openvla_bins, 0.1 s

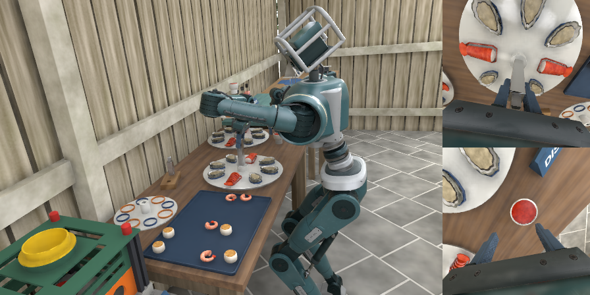R 315 -93 1822, 9 94 34, 92 -21 34, 78. L 85 -15 1518, -9 90 43, -41 36 -84, 26. Base. Camera 1446, -10 -93 -35

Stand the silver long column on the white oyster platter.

128 128 128 128 128 128 181 128 129 128 128 128 128 106 128 128 128
